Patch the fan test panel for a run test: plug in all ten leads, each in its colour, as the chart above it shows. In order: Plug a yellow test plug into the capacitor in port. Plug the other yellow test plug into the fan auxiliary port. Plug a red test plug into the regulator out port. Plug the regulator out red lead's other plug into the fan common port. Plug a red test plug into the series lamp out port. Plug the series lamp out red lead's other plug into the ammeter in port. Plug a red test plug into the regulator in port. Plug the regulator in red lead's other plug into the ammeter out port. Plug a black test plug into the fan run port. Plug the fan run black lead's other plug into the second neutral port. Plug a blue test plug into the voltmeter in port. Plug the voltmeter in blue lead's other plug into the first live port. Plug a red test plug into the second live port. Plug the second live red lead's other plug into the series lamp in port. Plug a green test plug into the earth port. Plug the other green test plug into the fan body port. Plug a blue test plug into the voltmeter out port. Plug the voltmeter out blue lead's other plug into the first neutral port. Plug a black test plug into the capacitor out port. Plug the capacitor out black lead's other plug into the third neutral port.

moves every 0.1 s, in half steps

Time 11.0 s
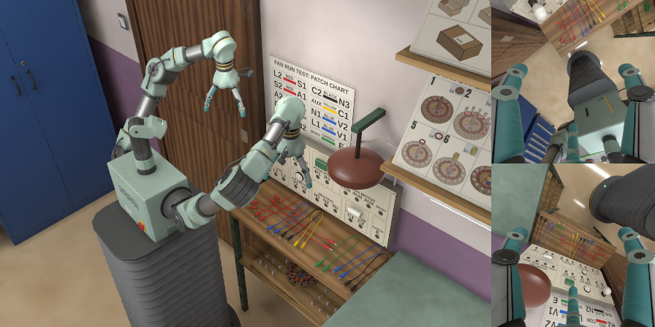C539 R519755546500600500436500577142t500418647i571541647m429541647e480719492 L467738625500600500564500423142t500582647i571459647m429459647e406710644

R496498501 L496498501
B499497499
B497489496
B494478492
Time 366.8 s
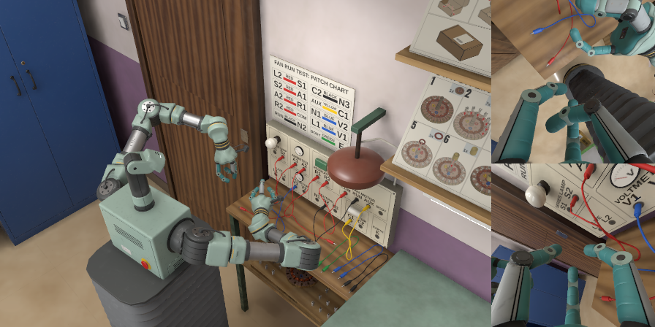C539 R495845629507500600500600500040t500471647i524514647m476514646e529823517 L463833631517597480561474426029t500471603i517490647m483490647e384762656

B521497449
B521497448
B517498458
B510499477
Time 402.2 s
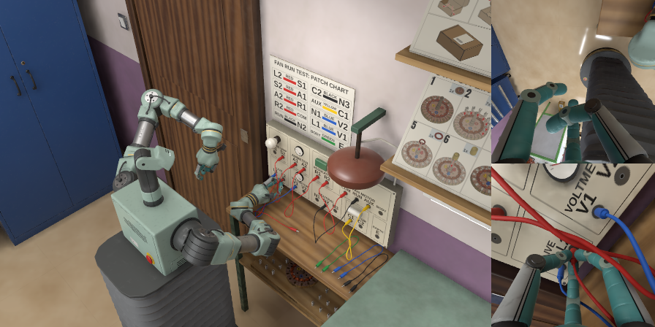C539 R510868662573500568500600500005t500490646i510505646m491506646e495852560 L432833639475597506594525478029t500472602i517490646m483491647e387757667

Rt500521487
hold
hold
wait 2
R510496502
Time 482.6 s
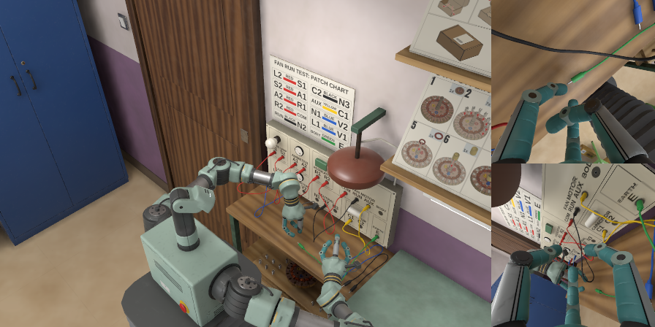C539 R558843548516489598499599512040t500472646i525514647m476514646e563818430 L527875590513597479552475418028t500472602i516490647m483491647e450808615

R418444470508436494500 L500514503
R442464480503456495500
R465478490502472496500 L497500500499500498500
hold
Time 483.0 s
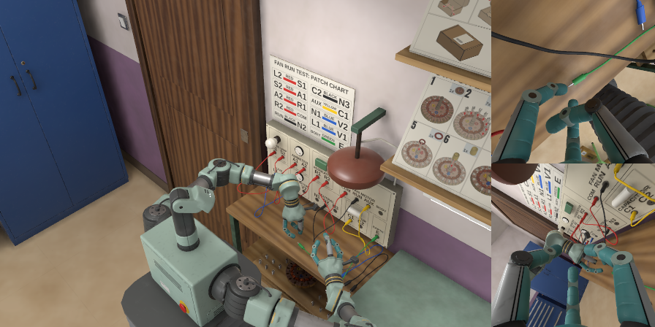C539 R549837545492486599499599514040t500472646i525514647m476514646e562812425 L527877590514597478552474418028t500472602i516490647m483491647e450809615

hold
R497496500500498500500
R497498500
hold
hold
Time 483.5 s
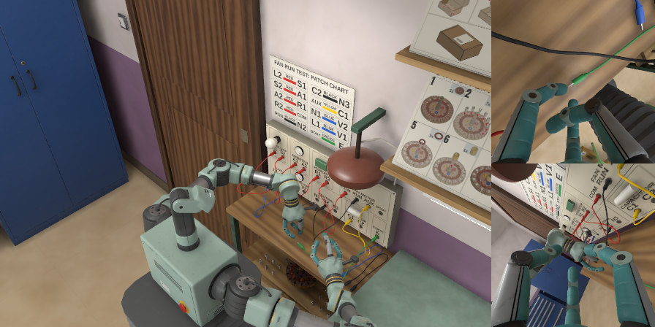C539 R548837544491486599499599514040t500472646i525514647m476514646e562812425 L527877590514596478552474418028t500472602i516490647m483491647e450809615

L496498501
R494498502 L495498504
hold
hold
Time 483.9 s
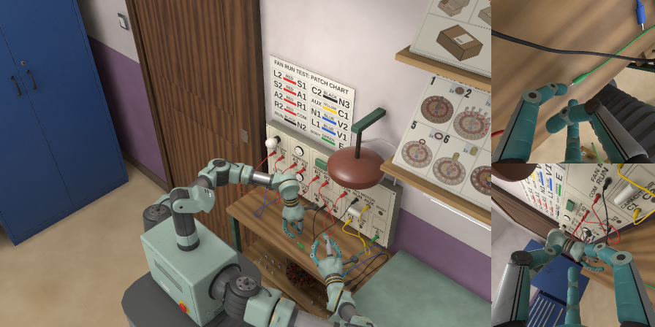C539 R548837545491486599499599514040t500472646i525514647m476514646e562812425 L527877590514596478552474418028t500472602i516490647m483491647e450810615

L496496501
hold
hold
hold
L501504494
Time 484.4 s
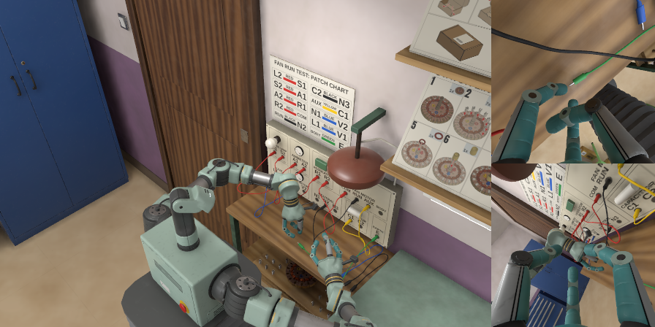C539 R548837545491486599499599514040t500472646i525514647m476514646e562812425 L527877590514596478552474418028t500472602i516490647m483491647e450809615

L503512487
L508528478
L513538471502498499500
L513544471
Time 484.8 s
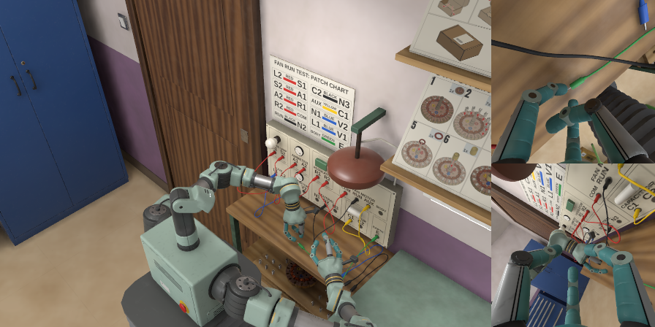C539 R548837545491486599499599514040t500472646i525514647m476514646e562812425 L529881587514597478552474419028t500472602i516490647m483491647e451812614

L511542475
L506534485
L502524490
L501512494500500500500
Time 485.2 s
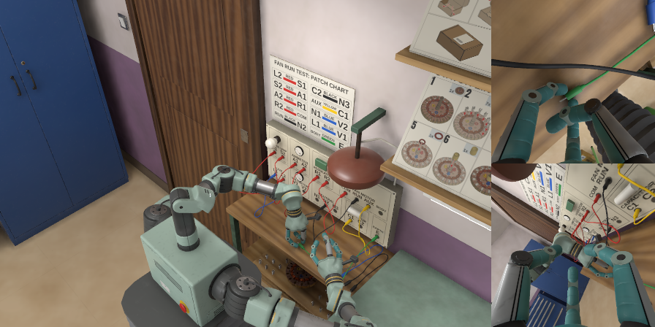C539 R548837545491486599499599514040t500472646i525514647m476514646e562812425 L530886585515597479552474419028t500472602i516490646m484491646e453815611

hold
Li501500500
Li502500501m499499501
Lm498499501
Lm497498502
Li492505501m508505501
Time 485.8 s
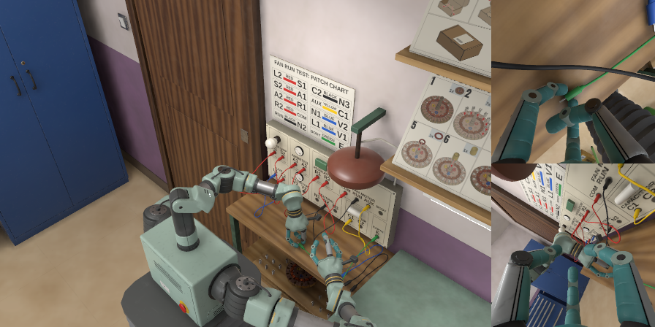C539 R548837545491486599499599514040t500472646i525514647m476514646e562812425 L530886585514597479552474419027t500472602i516491647m484491646e454815611

Li486509493m514508493
Li487507493m513507493
Li492501496m508502496
Li493498498m507498498
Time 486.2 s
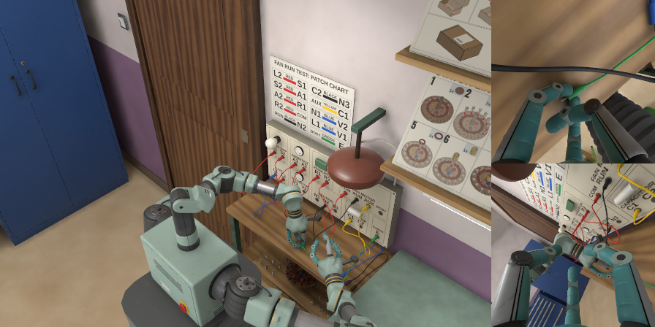C539 R548837545491486599499599514040t500472646i525514647m476514646e562812425 L530887585514597479552474419018t500472602i511497645m489497645e454816611

hold
Lt500500499
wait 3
R497496503 L497492500
R496496508 L497480500
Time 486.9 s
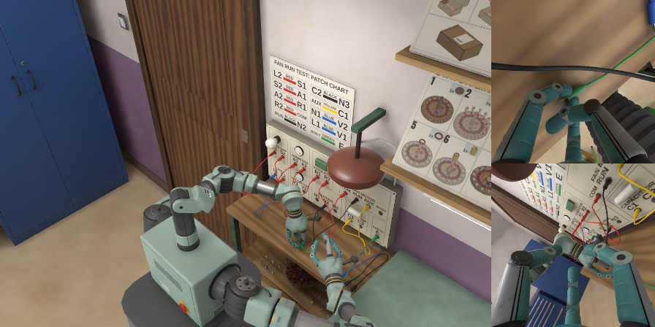C539 R548837545491486599499599514040t500472646i525514647m476514646e562812425 L530887585514597479552474419019t500472601i512496646m489495645e454816611

R496494514 L501452494503504497500
R495494519 L507422489505510493500
R494494524 L519386476511522485500
R495494525 L530362464518534478500
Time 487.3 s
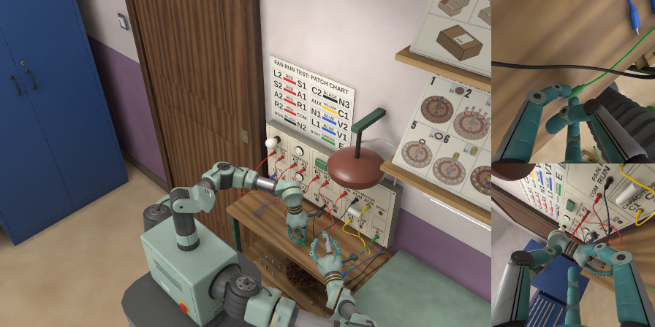C539 R548837547491486599499599514040t500472646i525514647m476514646e563812427 L531878584516597480549475416019t500472601i512495646m489495645e454810612

R493494526 L541346453523546471500e525410492
R493494529 L547338448527554467500e525410487
R492500535 L549342446529556466500e524410482
R493506542 L546350449527554467500
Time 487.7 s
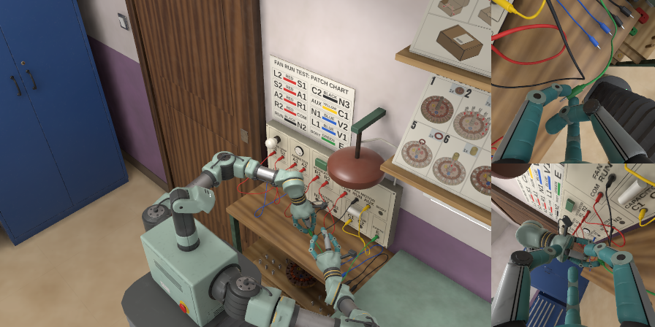C539 R548836551491486599499599514040t500472646i525514647m476514646e564813431 L539855577527595487523481405019t500472601i512495646m489495645e457797611

R492518553 L537378457521544472500
R492526559 L526410468516532479500
R492528556 L515446480
R493524545
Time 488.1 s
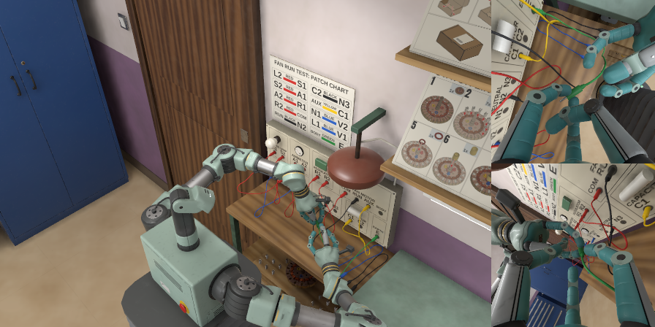C539 R547840559490486599499599514040t500472646i525514647m476514646e565817439 L544840571536593490501489401019t500472601i512495646m489495645e460787609

R495514528
hold
L497494500
hold
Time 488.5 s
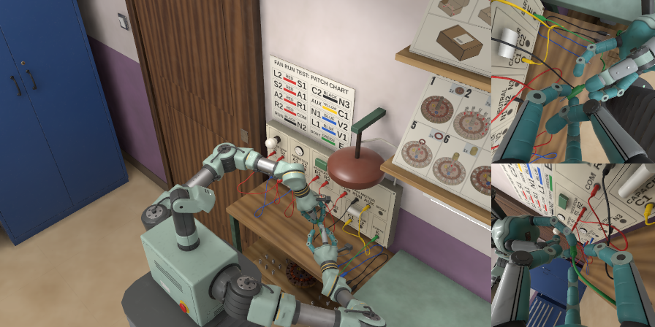C539 R546842563491486599499599514040t500472646i525514647m476514646e565819443 L545839571537592491500490401019t500472601i512495646m489495645e460786608

hold
hold
R497498505t500504500i496498500m503498500
R496496511t500505500i495497500m504498500
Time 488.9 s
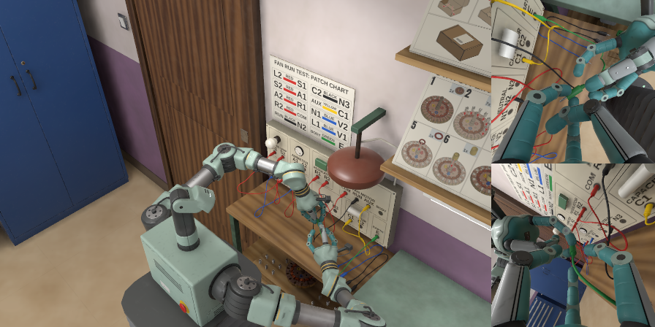C539 R547842563491486599499599514038t500473646i524514647m476514646e565819443 L545838571537592491500490401019t500472601i512495646m489495645e460786608

R496496517503500500500i495497500m504498500
R495496522t500505500i495497500m504498500
R497496521t500505500i495497499m504498500
R497496518503500500500t500505500i495497499m504498500
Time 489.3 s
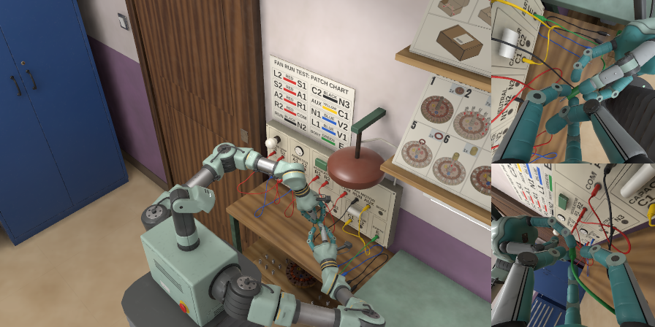C539 R546842565491485598498599515025t500480646i518510647m481511646e565820446 L545838571537592491500490401019t500472601i512495646m489495645e460786608

Rt500505500i495497500m504498500
R497496505t500505500m504498500
Rt500505500i496498500m504498500
Rt500505500i495497500m504497500
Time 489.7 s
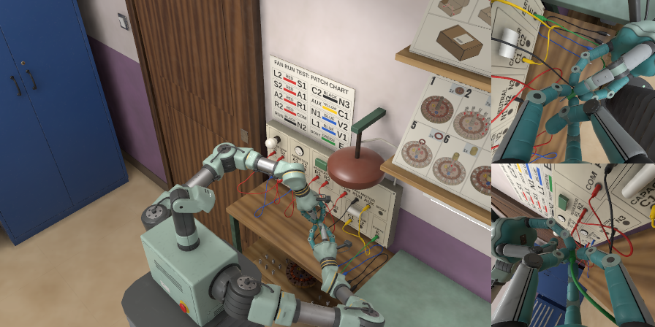C539 R547842567491484598498599516014t500486647i513507647m486509647e565821447 L545838571537592491500490401019t500472601i512495646m489495646e460786608

Rt500505500m504497500
Rt500499500i495497500m504497500
Rt500504498i494497497m505497498
Rt500513493i484491489m515491490
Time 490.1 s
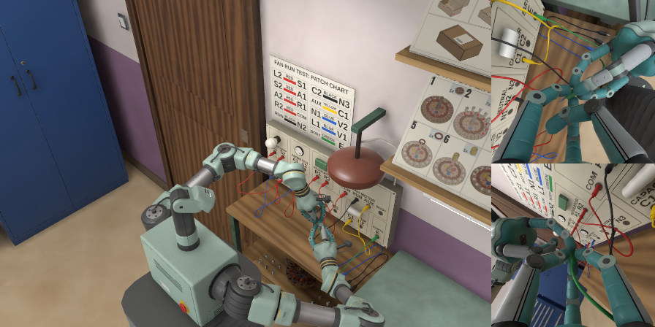C539 R547842567491484598498599516009t500487647i510506648m488506647e565821447 L545838571537592491500490401020t500472601i512495646m489494646e460786608

Rt500522487i475486480m524487481
Rt500524485i473484477m527485478
Rt500520488i476486482m524487483
Rt500516491i481489487m519490488
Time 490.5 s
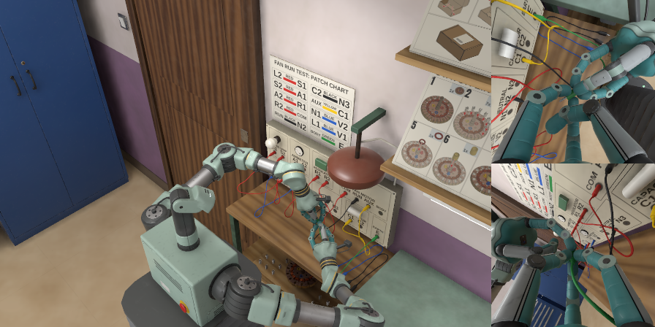C539 R547842567491484598498599516006t500489646i509505646m489506646e565821447 L545838571537592491500490401020t500472601i511495646m489494646e460786608

hold
hold
Rm519489487 Li508496500m492496500
Li508495499m492495499
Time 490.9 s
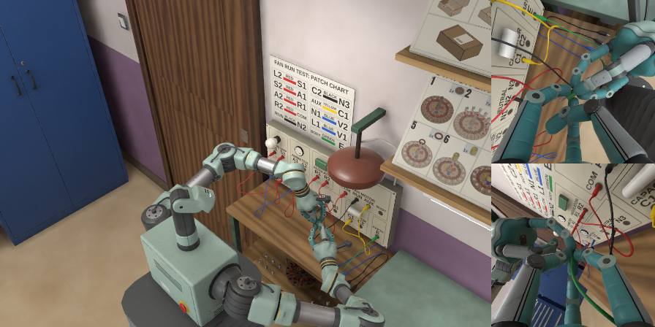C539 R546842567491484598498599516006t500489646i509505646m489506646e565821447 L545838571537592491500490401024t500472601i514493645m486492645e460786608

Lt500500501i508495499m492495499
Li503497500m496498500
Li499500501m501500501
Li498501502m503501502
